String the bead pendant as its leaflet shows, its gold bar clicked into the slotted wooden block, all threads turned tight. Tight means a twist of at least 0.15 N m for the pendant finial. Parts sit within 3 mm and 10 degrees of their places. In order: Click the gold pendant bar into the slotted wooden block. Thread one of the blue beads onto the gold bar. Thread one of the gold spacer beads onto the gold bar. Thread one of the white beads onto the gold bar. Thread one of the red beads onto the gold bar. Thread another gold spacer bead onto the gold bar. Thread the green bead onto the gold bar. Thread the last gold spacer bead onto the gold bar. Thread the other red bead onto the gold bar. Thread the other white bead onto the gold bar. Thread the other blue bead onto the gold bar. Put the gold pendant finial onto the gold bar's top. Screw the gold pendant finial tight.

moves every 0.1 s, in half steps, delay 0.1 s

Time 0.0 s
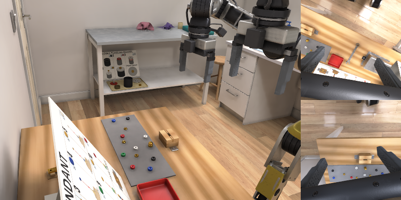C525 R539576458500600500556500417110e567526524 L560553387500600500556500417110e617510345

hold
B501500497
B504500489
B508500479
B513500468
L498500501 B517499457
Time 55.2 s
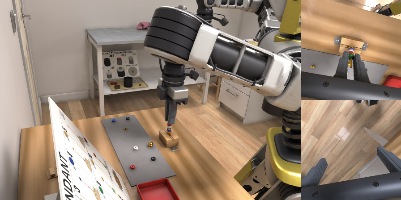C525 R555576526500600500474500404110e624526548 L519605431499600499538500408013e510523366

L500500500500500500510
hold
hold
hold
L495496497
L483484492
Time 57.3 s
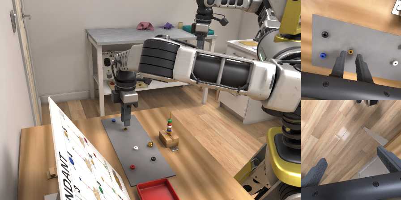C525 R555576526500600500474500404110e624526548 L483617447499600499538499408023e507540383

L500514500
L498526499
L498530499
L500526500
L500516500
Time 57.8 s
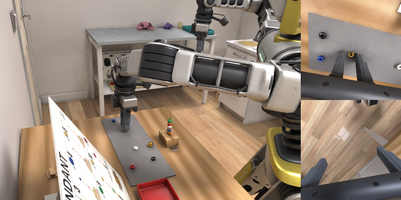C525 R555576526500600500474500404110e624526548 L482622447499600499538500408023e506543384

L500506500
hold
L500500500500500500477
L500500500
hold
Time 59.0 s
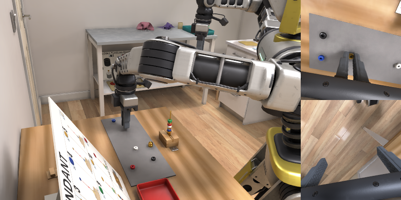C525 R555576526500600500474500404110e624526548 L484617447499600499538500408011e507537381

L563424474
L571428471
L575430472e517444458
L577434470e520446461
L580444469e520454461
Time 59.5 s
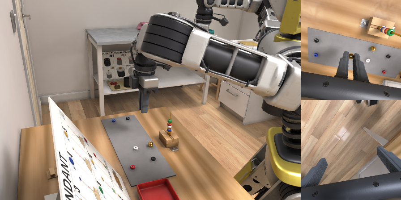C525 R555576526500600500474500404110e624526548 L501597439498600500538500408011e510522369

L582458466e519464463
L571478471e513476473
L550494479e508486483
L526500490
hold
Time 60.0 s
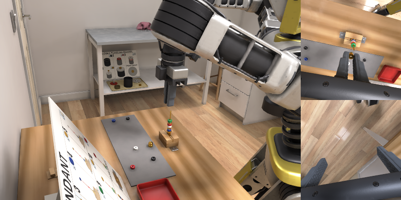C525 R555576526500600500474500404110e624526548 L519590432499600499538500408011e513516363

L502500499
hold
L500502500
L498512501
L498524499
L498524499
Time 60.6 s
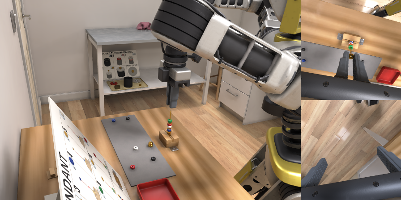C525 R555576526500600500474500404110e624526548 L519593431499600499538500408011e513517363

L498516499
L500512500
L500514500
L500524500
L500534500
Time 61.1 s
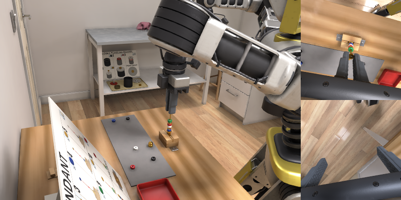C525 R555576526500600500474500404110e624526548 L519598431499600499538500408011e511520364

L500536500
L500530500
L499516498
L500506500
hold
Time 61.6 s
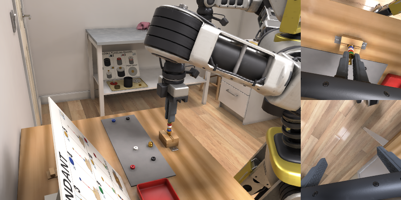C525 R555576526500600500474500404110e624526548 L519603431499600499538500408011e510523365

hold
hold
L500500500
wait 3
L500500500500500500512
hold
hold
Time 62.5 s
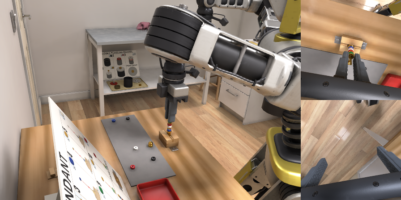C525 R555576526500600500474500404110e624526548 L519603431499600499538500408023e510523365

hold
L491498496
L471492487
L454492470
L442506444
L439524424
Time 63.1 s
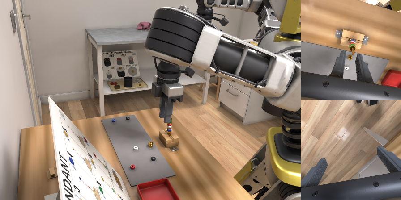C525 R555576526500600500474500404110e624526548 L510603425499600499538500408023e511524357

L444536412e515524423
L449542409e519524428
L451544410e521530429
L453542418e519528444
L461534438
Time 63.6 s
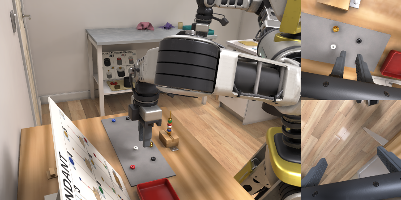C525 R555576526500600500474500404110e624526548 L497612404499600499538500408023e515532338

L474524462
L489512482
hold
L498500501
hold
L500504500
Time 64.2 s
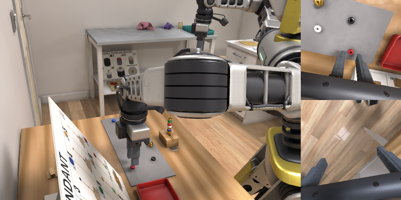C525 R555576526500600500474500404110e624526548 L492617396499600499538500408023e516534335

L500516500
L498528501
L498530501
L498524501
L500514500
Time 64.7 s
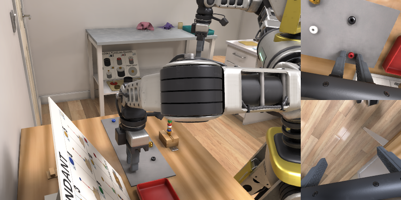C525 R555576526500600500474500404110e624526548 L491623396499600499538499408023e515537336

L500504500
hold
L500498500500500500477
hold
L500500500
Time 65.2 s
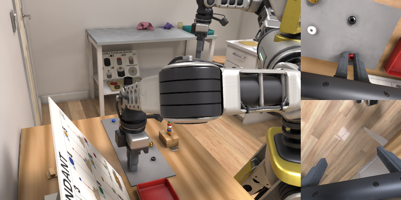C525 R555576526500600500474500404110e624526548 L491623397499600499538500408013e515537336

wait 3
L502478501
L507454509
L522438533
L541436555
L553438568
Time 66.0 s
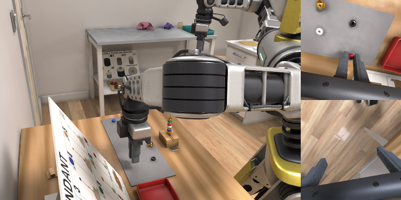C525 R555576526500600500474500404110e624526548 L495613401499600499538500408013e515532338

L556444573
L557446575
L557446575
L556446573e493460564
L556450571e498460565
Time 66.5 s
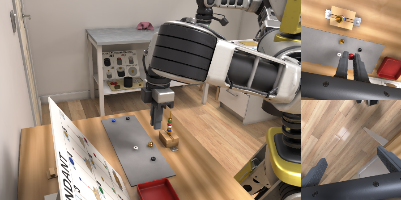C525 R555576526500600500474500404110e624526548 L510598420499600499538499408013e512522353

L544460558
L531472541
L516486520
hold
L500500500
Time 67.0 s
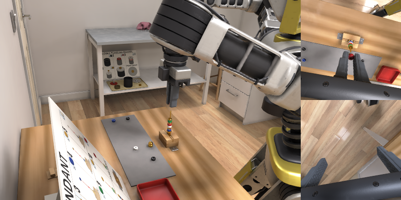C525 R555576526500600500474500404110e624526548 L519590432499600499538500408013e513518362

hold
L498502501
L498512499
L496522499
L498522499
L498516501
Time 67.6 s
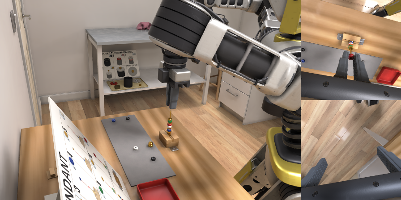C525 R555576526500600500474500404110e624526548 L519593431499600499538499408013e512520363

L500514500
L500514500
L500522500
L500528500
L500530500
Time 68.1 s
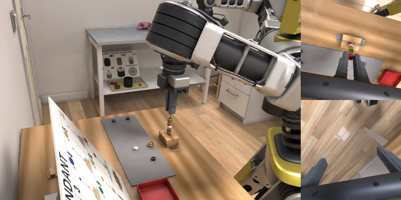C525 R555576526500600500474500404110e624526548 L519598431499600499538499408013e511522364

L500524500
L499514498
hold
L500502500
hold
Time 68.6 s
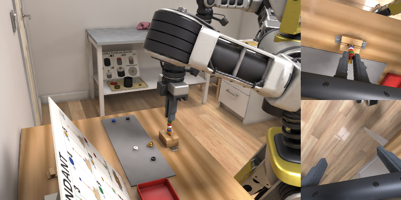C525 R555576526500600500474500404110e624526548 L519602431499600499538500408013e510524364

L500502500500500500511
hold
hold
hold
L498496499
L486484496
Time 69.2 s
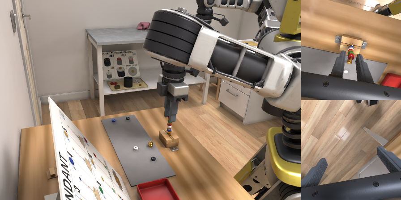C525 R555576526500600500474500404110e624526548 L519602431499600499538500407024e510524364

L472474489
L454478478e506494471
L442492471e505502467
L439528468e499520473
L444564470e491538482
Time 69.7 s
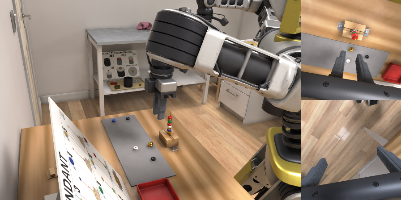C525 R555576526500600500474500404110e624526548 L506600426499600499538500408024e511525357

L446578472e489544484
L448572471e492540488
L455552475
L465532481
L482514488
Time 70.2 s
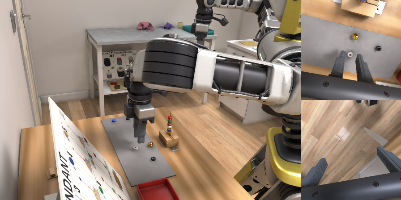C525 R555576526500600500474500404110e624526548 L494616419499600499538500407024e509534354

L495504495
hold
L501500502
L501502502
L501514502
L500526500
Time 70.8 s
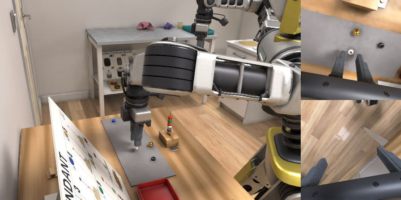C525 R555576526500600500474500404110e624526548 L493617419499600499538500407024e508535354

L498530501
L498526501
L500516500
hold
hold
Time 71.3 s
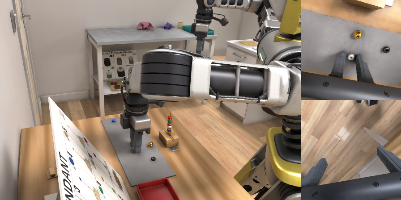C525 R555576526500600500474500404110e624526548 L493623419499600499538500408024e508538355

L500500500500500500477
hold
hold
hold
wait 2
L502480501
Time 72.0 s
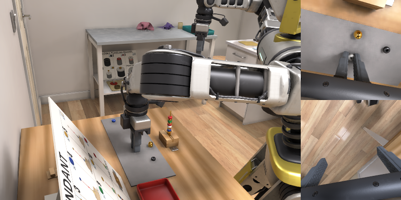C525 R555576526500600500474500404110e624526548 L493623419499600499538499408013e508538355

L505460503
L512436507e509462493
L522422512e511454495
L532414518e512452499
L541416519e513456501
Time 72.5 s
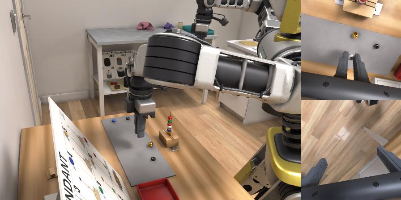C525 R555576526500600500474500404110e624526548 L498604422499600499538500408013e510529354

L548422524e513456509
L556432528
L566450533
L571470536
L561488530
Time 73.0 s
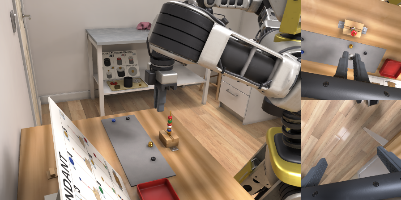C525 R555576526500600500474500404110e624526548 L513590429499600499538500408013e513519359

L542498521
L522500510
L507500504
hold
hold
L498514501
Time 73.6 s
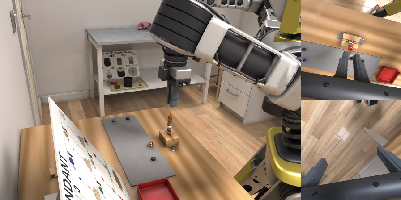C525 R555576526500600500474500404110e624526548 L519590432499600499538500408013e513518362

L496526499
L498526499
L500516500
L500512500
L500514500
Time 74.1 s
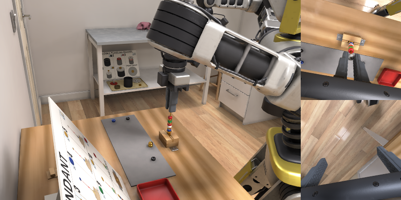C525 R555576526500600500474500404110e624526548 L519595432499600499538500408013e511520363

L500518500e497504505
L500522500e497502505
L500520500
L500516500
L500510500
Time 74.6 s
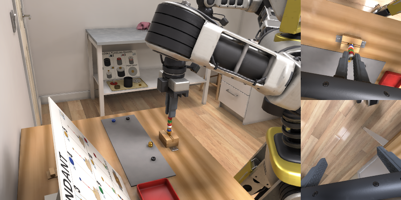C525 R555576526500600500474500404110e624526548 L519600431499600499538499408013e511522364

L500504500
hold
hold
L500500500
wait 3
L500500500500500500510
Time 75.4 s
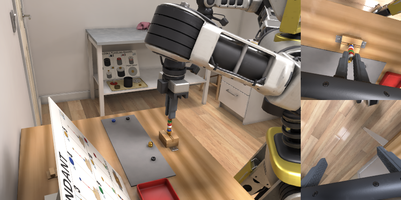C525 R555576526500600500474500404110e624526548 L519600432499600499538500408013e511522364

hold
hold
hold
L493496498
L481482493
L462472492
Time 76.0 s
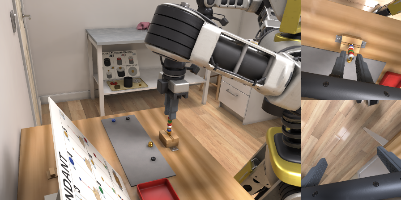C525 R555576526500600500474500404110e624526548 L518599431499600499538499408023e511521363

L440474501499500502500
L426488517499500504500
L422516539497500505500
L421538552496500507500e486524568
L423546558496500509500e489528576
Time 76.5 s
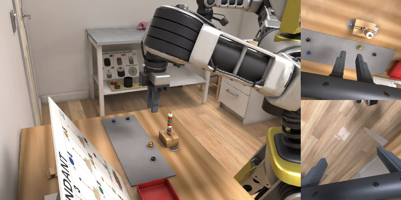C525 R555576526500600500474500404110e624526548 L501598436496600498538499408023e509525370

L423546559496500509500e491538577
L423548559496500509500e495544578
L423548559498500509500e500548581
L423546558498500509500
L431542551498500507500
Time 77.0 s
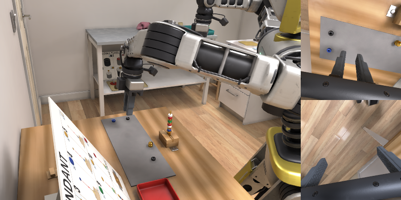C525 R555576526500600500474500404110e624526548 L480610452489599495538499408023e509537392

L446536538
L463524525501500504500
L482512511
hold
hold
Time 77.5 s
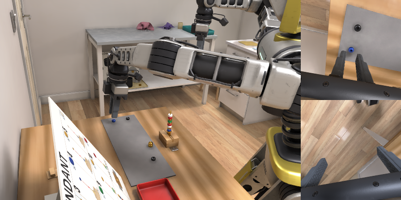C525 R555576526500600500474500404110e624526548 L470617459487599494539499408023e511545401

L500512500
L500524500
L500530500
L500526500
L502516501
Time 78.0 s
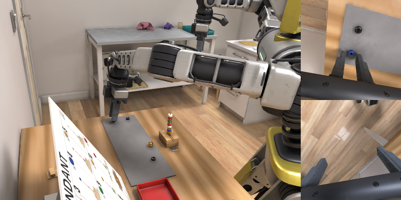C525 R555576526500600500474500404110e624526548 L470621459487599494539500408023e512548402

hold
L500500500
L500500500500502500477
hold
L500500500500500500500
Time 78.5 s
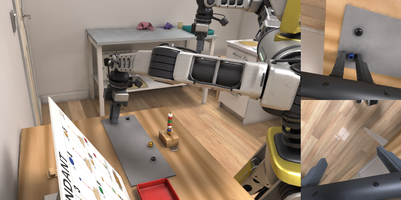C525 R555576526500600500474500404110e624526548 L470623459486599494538500407012e512549402

hold
hold
hold
L502478499
L509456495e496462485
L534442480
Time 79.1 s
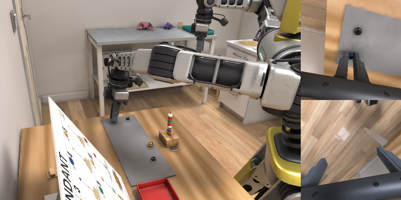C525 R555576526500600500474500404110e624526548 L471618459486599494538500408013e511545401

L561442466
L577446457
L584454453e498436434
L586456452
L588456452
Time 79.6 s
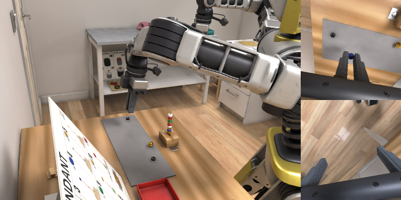C525 R555576526500600500474500404110e624526548 L490605448486599495538500407013e509528383

L586456452
L586456452e515452450
L585456455e517454458
L581458456e518460462
L565468465
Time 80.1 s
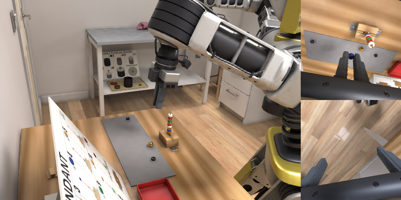C525 R555576526500600500474500404110e624526548 L513593435486599495538500408013e513516370

L547478474
L525488487
hold
hold
hold
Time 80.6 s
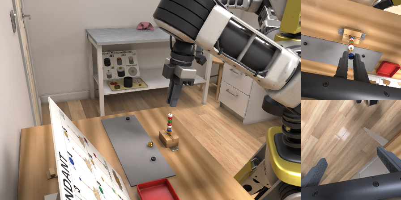C525 R555576526500600500474500404110e624526548 L519590431486599494538500408013e514513367

hold
L500512500
L498522501
L498522501
L500516500
L500512500
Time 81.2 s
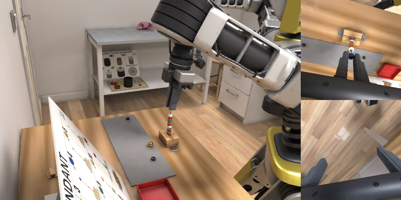C525 R555576526500600500474500404110e624526548 L519594431486599494538500408013e513515368

L500512500
L500516500
L500520500
L500514500
hold
